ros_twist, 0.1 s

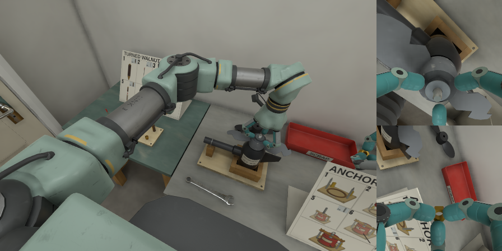R 481 -261 343, 57 24 -78, 64 -73 24, 11, tips 0 -14 132, 12 7 133, -12 5 132. L 540 -44 216, 0 0 -100, 96 -28 0, 40, tips 0 28 132, 24 -14 133, -24 -14 132. Base. Head 25 48. Camera 98 30 697, 60 28 -75, 42 -91 0

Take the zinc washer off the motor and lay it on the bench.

right_twist: {linear: {x: 0.000, y: 0.000, z: 0.000}, angular: {x: 0.00, y: 0.00, z: 0.00}}
right_gripper: {position: 0.000}
right_thumb: {thumb_x: 0.000, thumb_y: 0.000, thumb_z: 0.000}
right_index: {index_x: 0.000, index_y: 0.000, index_z: 0.000}
right_middle: {middle_x: 0.000, middle_y: 0.000, middle_z: 0.000}
left_twist: {linear: {x: -0.004, y: -0.002, z: -0.005}, angular: {x: 0.00, y: 0.00, z: 0.00}}
left_gripper: {position: 0.040}
left_thumb: {thumb_x: 0.000, thumb_y: 0.000, thumb_z: 0.000}
left_index: {index_x: 0.000, index_y: 0.000, index_z: 0.000}
left_middle: {middle_x: 0.000, middle_y: 0.000, middle_z: 0.000}
cmd_vel: {linear: {x: 0.000, y: 0.000}, angular: {z: 0.00}}
head: {pan: 0.00, tilt: 0.00}
